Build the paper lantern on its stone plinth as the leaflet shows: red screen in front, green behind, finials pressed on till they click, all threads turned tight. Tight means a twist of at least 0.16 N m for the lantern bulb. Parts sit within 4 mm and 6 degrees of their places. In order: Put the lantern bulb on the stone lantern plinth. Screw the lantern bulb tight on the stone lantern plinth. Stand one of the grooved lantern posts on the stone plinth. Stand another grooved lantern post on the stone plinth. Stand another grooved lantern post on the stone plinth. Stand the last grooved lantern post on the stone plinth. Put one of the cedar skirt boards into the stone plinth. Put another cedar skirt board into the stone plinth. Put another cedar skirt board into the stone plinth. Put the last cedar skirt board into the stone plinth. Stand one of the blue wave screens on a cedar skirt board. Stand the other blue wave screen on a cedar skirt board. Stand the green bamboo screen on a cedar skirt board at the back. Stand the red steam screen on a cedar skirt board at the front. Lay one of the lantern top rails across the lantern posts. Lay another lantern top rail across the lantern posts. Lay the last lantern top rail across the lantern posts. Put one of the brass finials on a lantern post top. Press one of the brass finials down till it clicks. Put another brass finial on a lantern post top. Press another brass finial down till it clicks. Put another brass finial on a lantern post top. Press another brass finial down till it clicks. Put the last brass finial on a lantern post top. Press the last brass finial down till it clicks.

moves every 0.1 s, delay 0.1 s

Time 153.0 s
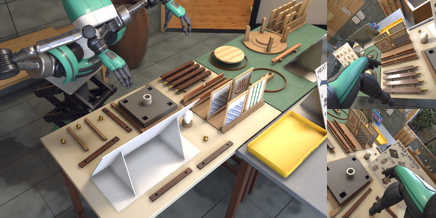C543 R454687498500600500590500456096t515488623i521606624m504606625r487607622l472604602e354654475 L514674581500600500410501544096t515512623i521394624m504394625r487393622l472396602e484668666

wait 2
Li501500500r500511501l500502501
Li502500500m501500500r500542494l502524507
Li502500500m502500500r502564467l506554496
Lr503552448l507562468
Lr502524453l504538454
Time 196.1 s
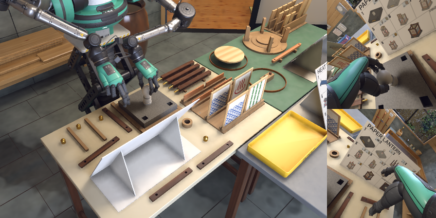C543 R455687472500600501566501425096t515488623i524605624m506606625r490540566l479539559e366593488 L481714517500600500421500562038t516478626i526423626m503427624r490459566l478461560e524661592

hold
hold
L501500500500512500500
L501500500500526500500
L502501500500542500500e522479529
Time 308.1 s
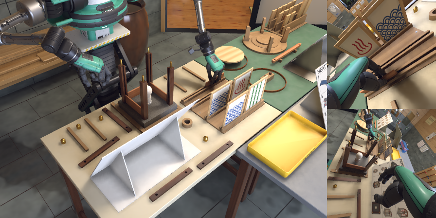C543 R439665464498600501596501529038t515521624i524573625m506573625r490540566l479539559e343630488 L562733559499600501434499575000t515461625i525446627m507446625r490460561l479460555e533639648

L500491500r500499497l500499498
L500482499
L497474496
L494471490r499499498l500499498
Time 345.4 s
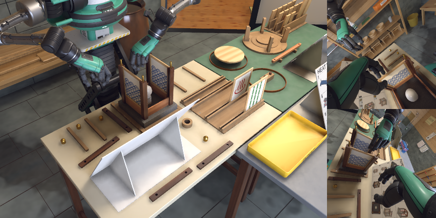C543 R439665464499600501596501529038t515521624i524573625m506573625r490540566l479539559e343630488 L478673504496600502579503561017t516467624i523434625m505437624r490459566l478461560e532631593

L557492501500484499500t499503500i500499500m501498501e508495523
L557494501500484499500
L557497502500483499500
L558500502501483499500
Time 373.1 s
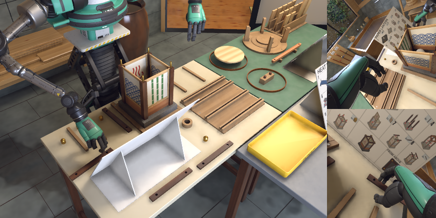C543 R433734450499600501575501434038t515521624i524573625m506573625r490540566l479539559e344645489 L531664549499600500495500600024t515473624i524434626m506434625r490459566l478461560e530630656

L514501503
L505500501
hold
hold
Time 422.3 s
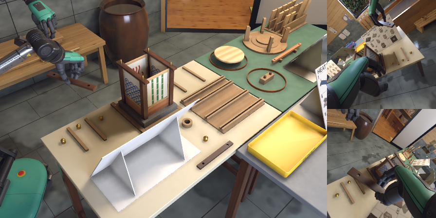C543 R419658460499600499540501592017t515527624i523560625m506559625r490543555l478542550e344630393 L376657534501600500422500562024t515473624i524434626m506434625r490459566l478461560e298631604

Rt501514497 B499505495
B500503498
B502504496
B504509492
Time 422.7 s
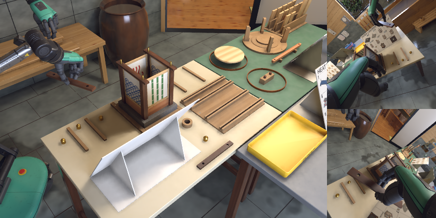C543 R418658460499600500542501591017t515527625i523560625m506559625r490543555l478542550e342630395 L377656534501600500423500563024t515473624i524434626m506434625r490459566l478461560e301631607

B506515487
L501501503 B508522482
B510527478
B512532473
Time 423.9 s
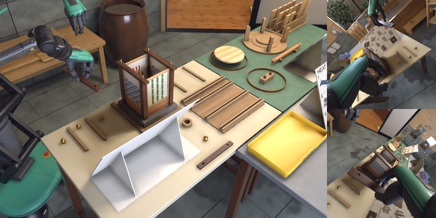C543 R428658464499600500564501577017t515527625i523560625m506559625r490543555l478542550e339630420 L407656546501600500441500581024t515473624i524434626m506434625r490459566l478461560e351631636

B527565443
B528567442
B529568441
B530569440
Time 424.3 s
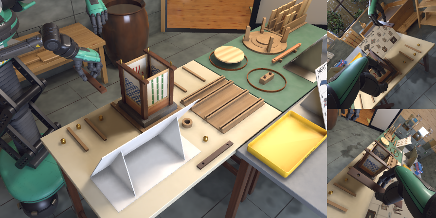C543 R435658465499600500575501566017t515527625i523560625m506559625r490543555l478542550e339630437 L428657550501600500455500590024t515473624i524434626m506434625r490459566l478461560e387631647

B531569439
B531570439
B531570439
B530569440
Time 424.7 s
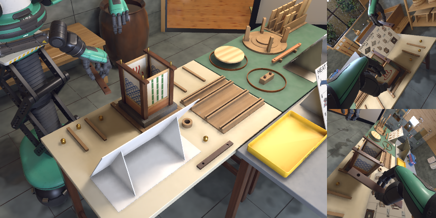C543 R443658465499600500586501551017t515527625i523560625m506559625r490543555l478542550e344630454 L451657550501600500472500596024t515473624i524434626m506434625r490459566l478461560e428631653

Rt500514497 B529568441
B528567442
B528565443
B527562446
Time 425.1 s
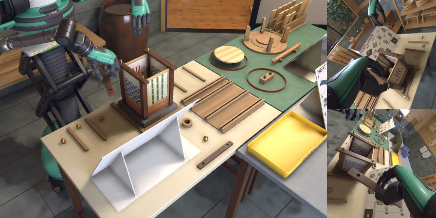C543 R450658463499600500593501536017t515527625i523559625m506559625r490543555l478542550e351630471 L473657546500600500489500599024t515473624i524434626m506434625r490459566l478461560e469631651

B526560448
B524557451
B523554454
B521550457
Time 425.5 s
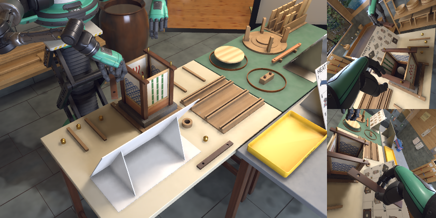C543 R457658461499600500598501521017t515527625i523559625m506559625r490543555l478542550e359630483 L492657539500600500505500600024t515473624i524434626m506434625r490459566l478461560e504631644

B519546460
B516541464
B515536468
B513532472
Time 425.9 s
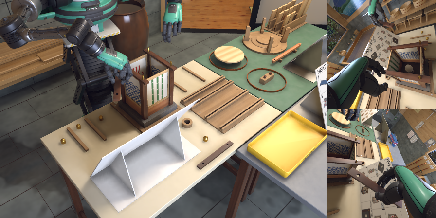C543 R462658458499600500600501509017t515527625i523559625m506559625r490543555l478542550e367630492 L506657532500600500517500599024t515473624i524434626m506434625r490459566l478461560e530631634

B511527477
B508522482
B506516486
B504511490
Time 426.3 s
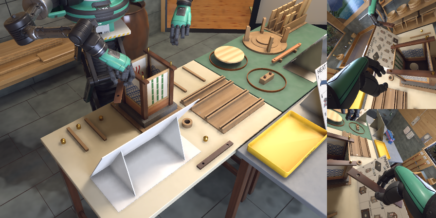C543 R464658457499600501600501502017t515527625i523559625m506559625r490543555l478542550e372630497 L513657526500600500524500597024t515473624i524434626m506434625r490459566l478461560e544631627

B502506495
hold
hold
hold
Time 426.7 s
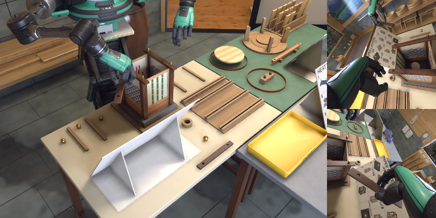C543 R464658456499600501600501500017t515527625i523559625m506559625r490543555l478542550e374630499 L515657525500600500525500597024t515473624i524434626m506434625r490459566l478461560e548631625

hold
hold
R501503510500501500500
R501505521500503500500
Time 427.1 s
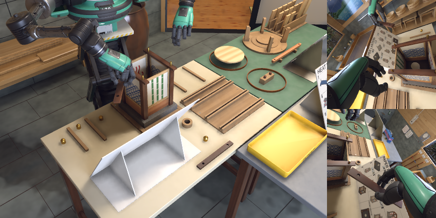C543 R464658456499600501600501500017t515527625i523559625m506559625r490543555l478542550e373630499 L514657525500600500525500597024t515473624i524434626m506434625r490459566l478461560e548631625

R502508536499508500500
R503509548499512499500
R504510556499515499500
R505508558499518499500
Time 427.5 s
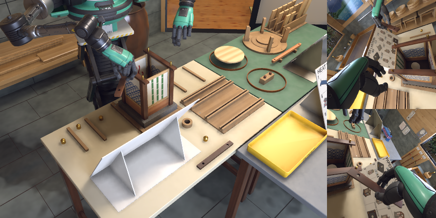C543 R465661470500600499599500490017t515527625i523559625m506559625r490543555l478542550e365632499 L514657525500600500525500597024t515473624i524434626m506434625r490459566l478461560e548631625

R506506560499520499500e488494502
R506504560499521498500
R506503559499521498500
R506503559500521499500
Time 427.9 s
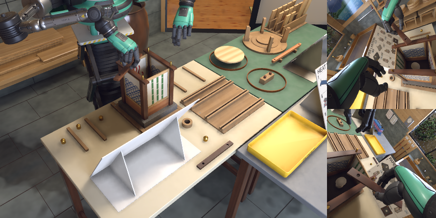C543 R467664494501600497593498463017t515527625i523559625m506559625r490543555l478542550e360631500 L515657525500600500525500597024t515473624i524434626m506434625r490459566l478461560e548631625

R505502558500521499500
R505503556499521499500e542492496
R504505548499519499500
R503508538499515499500
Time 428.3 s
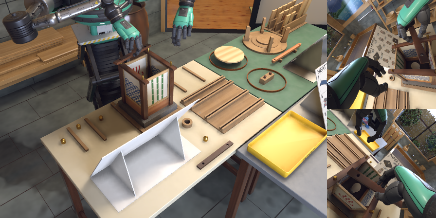C543 R469666519502600495577495437017t515527625i523559625m506559625r490543555l478542550e372629499 L514657525500600500525500597024t515473624i524434626m506434625r490459566l478461560e548631625

R501511523500510500500
R500514511500505500500
R499510503501502500500
hold
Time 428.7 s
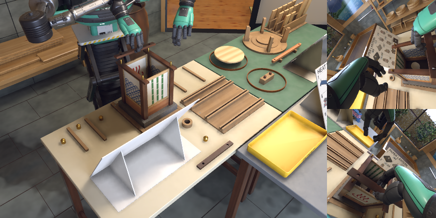C543 R470670530502600493566494425017t515527625i523559625m506559625r490543555l478542550e384630499 L515657525500600500525500597024t515473624i524434626m506434625r490459566l478461560e548631625

R500500499
hold
hold
hold
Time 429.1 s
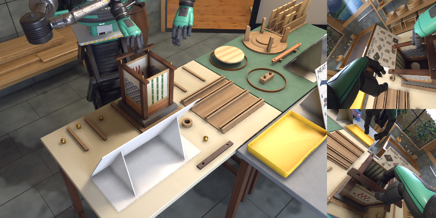C543 R470671530502600494566494425017t515527625i523559625m506559625r490543555l478542550e384630499 L515657525500600500525500597024t515473624i524434626m506434625r490459566l478461560e548631625

R500500500502499501500
R499501500505498502500t500515496m500493498
R499502500507498502500
R499501500507498502500
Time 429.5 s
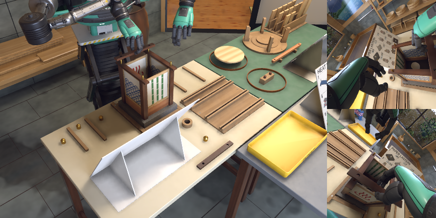C543 R469671530500600499567499426017t515527625i523559625m506559625r490543555l478542550e383631499 L515657525500600500525500597024t515473624i524434626m506434625r490459566l478461560e548631625

R500501501
hold
hold
hold
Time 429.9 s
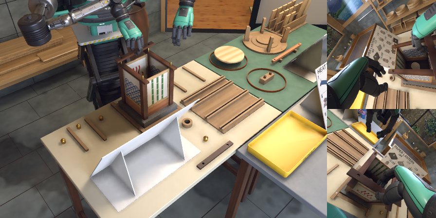C543 R469672530498600504568504427017t514527625i523559625m507559626r490543555l478542550e382632499 L515657525500600500525500597024t515473624i524434626m506434625r490459566l478461560e548631625

R499499500498502501500
R499499501496503503500m499492496
R500499501
hold
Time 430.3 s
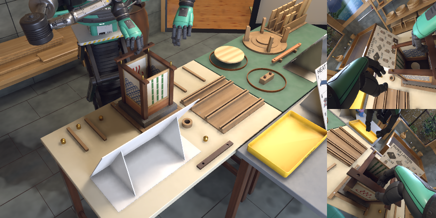C543 R469672530496600500566503425017t514527625i523559625m507559625r490543555l478542550e384631499 L514657525500600500525500597024t515473624i524434626m506434625r490459566l478461560e548631625

hold
hold
hold
hold
hold
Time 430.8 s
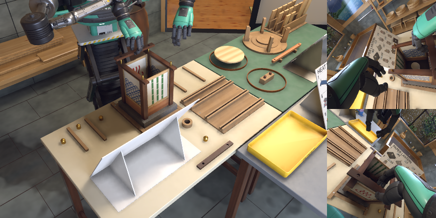C543 R469672530496600500566503425017t514527625i523559625m506559625r490543555l478542550e385631499 L514657525500600500525500597024t515473624i524434626m506434625r490459566l478461560e548631625

R500501500
hold
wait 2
R500501500
R500503500501499499500
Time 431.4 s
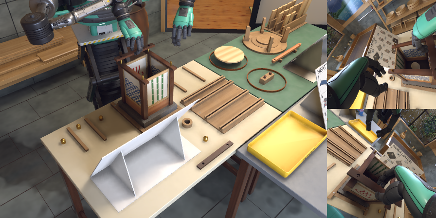C543 R469672530496600500566503425017t514527625i523559625m506559625r490543555l478542550e385631499 L514657525500600500525500597024t515473624i524434626m506434625r490459566l478461560e548631625

R499505501501499498500
R499506501
R499506500
R500505500
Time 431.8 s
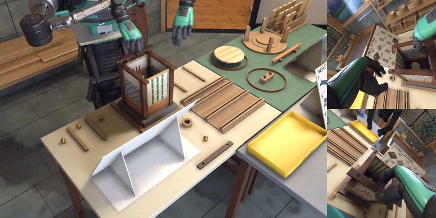C543 R469674531498600501567502426017t514527625i523559625m506559625r490543555l478542550e383632499 L514657525500600500525500597024t515473624i524434626m506434625r490459566l478461560e548631625

R500505500t502514496
R500505500
R500506500
R500506500e501499501
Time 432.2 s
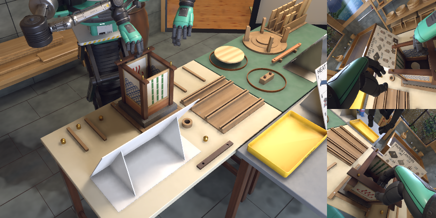C543 R469677530498600501567502426017t515527625i523559625m506559625r490543555l478542550e383634499 L515657525500600500525500597024t515473624i524434626m506434625r490459566l478461560e548631625

R500505500
hold
R500499500
R500499500
